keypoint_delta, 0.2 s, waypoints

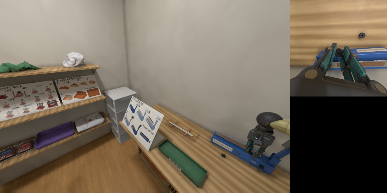R 646 554 381, 6 100 -5, -32 7 95, 22. Camera 688, 0 43 90, 100 0 0

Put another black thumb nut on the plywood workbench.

R483528493478502506508500498
